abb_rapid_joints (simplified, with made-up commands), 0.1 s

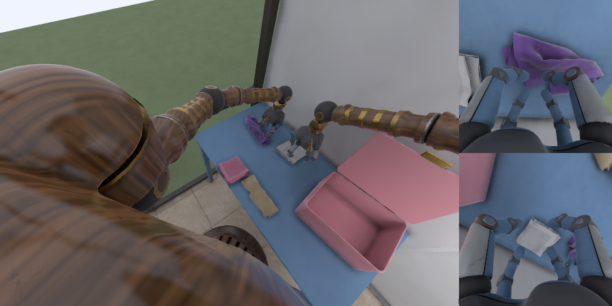R joints 15 92 -119 87 94 -61 9, 692 6 945, 0 0 -100, 49 87 0, 80, tips 0 -50 179, 50 0 179, 0 50 179, -49 0 179. L joints 27 66 -92 57 66 -79 -22, 820 244 848, -2 10 -99, -57 82 9, 44, tips 0 31 179, 32 0 179, 0 -33 179, -32 0 179. Torso joints 457. Base. Head 35 58. Camera 96 41 1683, 43 30 -85, 57 -82 0
T_ROB_R: MoveAbsJ [15.0,92.0,-118.9,86.5,94.1,-61.2,9.0], v10, fine, tool0;
T_ROB_R: g_MoveTo 80.1;
T_ROB_R: Set_thumb [0.0,-49.7,179.0];
T_ROB_R: Set_index [49.8,-0.1,178.9];
T_ROB_R: Set_middle [0.2,49.9,179.0];
T_ROB_R: Set_ring [-49.3,-0.1,179.0];
T_ROB_L: MoveAbsJ [27.4,66.4,-92.4,56.9,66.3,-79.2,-21.7], v10, fine, tool0;
T_ROB_L: g_MoveTo 44.2;
T_ROB_L: Set_thumb [0.0,31.2,178.6];
T_ROB_L: Set_index [32.2,-0.2,178.8];
T_ROB_L: Set_middle [0.4,-32.5,178.7];
T_ROB_L: Set_ring [-31.6,-0.1,178.9];
Set_torso [457.5];
Set_base [0.0,0.0,0.0];
Set_head [35.1,58.0];

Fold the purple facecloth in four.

T_ROB_R: MoveAbsJ [15.0,92.0,-118.9,86.5,94.0,-61.2,9.0], v10, fine, tool0;
T_ROB_R: Set_thumb [0.0,-49.5,178.9];
T_ROB_R: Set_index [49.4,-0.1,178.9];
T_ROB_R: Set_ring [-49.6,-0.1,179.1];
T_ROB_L: MoveAbsJ [31.9,65.8,-91.2,60.9,67.9,-78.1,-23.1], v200, fine, tool0;
T_ROB_L: g_MoveTo 44.4;
T_ROB_L: Set_thumb [0.0,31.4,178.6];
T_ROB_L: Set_index [32.3,-0.5,179.0];
T_ROB_L: Set_ring [-31.3,-0.2,178.6];
Set_base [0.2,0.1,0.0];
Set_head [35.0,58.0];
